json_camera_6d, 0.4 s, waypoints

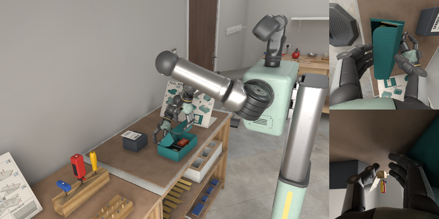R -45 208 1502, -39 89 -24, 81 20 -55, 20, tips 0 -20 145, 23 19 147, 0 18 146, -23 18 147. L 96 78 1339, -16 85 51, -79 -41 44, 50, tips 0 34 145, 23 -33 146, 0 -34 146, -23 -34 146. Base. Camera 1654, -3 -92 -40
{"right": {"position": [-0.045, 0.208, 1.502], "rotation": [0.440, 0.408, 0.800, 0.810, 0.203, -0.550], "gripper": 0.020, "thumb": [0.000, -0.020, 0.145], "index": [0.023, 0.019, 0.147], "middle": [0.000, 0.018, 0.146], "ring": [-0.023, 0.018, 0.147]}, "left": {"position": [0.096, 0.078, 1.339], "rotation": [-0.587, 0.337, -0.736, -0.795, -0.414, 0.444], "gripper": 0.050, "thumb": [0.000, 0.034, 0.145], "index": [0.023, -0.033, 0.146], "middle": [0.000, -0.034, 0.146], "ring": [-0.023, -0.034, 0.146]}, "base": [0.000, 0.000, 0.000]}

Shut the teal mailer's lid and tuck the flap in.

{"right": {"position": [-0.043, 0.210, 1.503], "rotation": [0.440, 0.406, 0.801, 0.812, 0.201, -0.548], "gripper": 0.020, "thumb": [0.000, -0.020, 0.145], "index": [0.023, 0.023, 0.148], "middle": [0.000, 0.018, 0.146], "ring": [-0.023, 0.018, 0.147]}, "left": {"position": [0.087, 0.089, 1.352], "rotation": [-0.586, 0.332, -0.739, -0.802, -0.365, 0.472], "gripper": 0.042, "thumb": [0.000, 0.032, 0.145], "index": [0.023, -0.030, 0.146], "middle": [0.000, -0.030, 0.146], "ring": [-0.023, -0.030, 0.146]}, "base": [0.000, 0.000, 0.000]}
